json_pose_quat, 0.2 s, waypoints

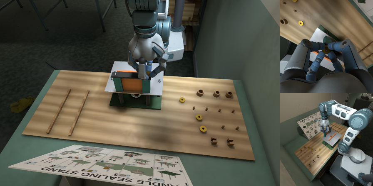R 504 3 1080, 0 0 -100, -22 -98 0, 18, tips 0 -18 156, 19 0 157, 0 19 156, -18 0 156. Base. Camera 927 31 1500, -61 -9 -78, -7 100 -6
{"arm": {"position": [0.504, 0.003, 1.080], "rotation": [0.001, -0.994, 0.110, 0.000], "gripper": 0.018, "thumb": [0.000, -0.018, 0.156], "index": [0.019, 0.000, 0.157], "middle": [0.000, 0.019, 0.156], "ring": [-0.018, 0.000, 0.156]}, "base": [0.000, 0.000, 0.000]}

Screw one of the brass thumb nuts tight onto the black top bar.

{"arm": {"position": [0.504, 0.004, 1.080], "gripper": 0.012, "thumb": [0.000, -0.019, 0.156], "index": [0.020, 0.000, 0.157], "middle": [0.000, 0.020, 0.156], "ring": [-0.019, 0.000, 0.156]}}
